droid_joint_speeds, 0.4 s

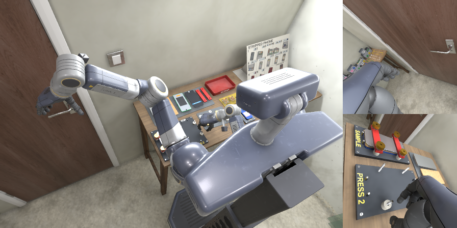R joints 71 -14 -65 119 19 -93 -56, 361 -98 914, 1 0 -100, 62 78 0, 16, tips 15 25 124, 15 69 125, 7 43 73, -10 40 66, -22 40 58. L joints 5 112 51 72 -83 -100 -27, 422 529 1367, 0 0 -100, -59 -80 0, 96, tips 15 12 123, 21 -106 124, 4 -106 125, -13 -107 122, -28 -104 102. Torso joints 656. Base. Camera -112 399 1919, 52 -29 -80, -44 -90 4

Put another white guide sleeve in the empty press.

[0.22, 0.94, 0.06, -0.33, 0.98, -0.14, -0.04, 0.84, 0.000, 0.000, 0.000, 0.000, 0.000, 0.000, 0.000, 0.000, 0.000, 0.000, 0.000, 0.000, 0.002, -0.003, 0.001, 0.01, 0.00, 0.00, 0.00, 0.00, 0.00, -0.01, 0.00, 0.000, 0.000, 0.000, 0.000, 0.000, 0.000, 0.000, 0.000, 0.000, 0.000, 0.000, 0.000, 0.000, 0.000, 0.000, 0.000, 0.000, 0.000, 0.000]
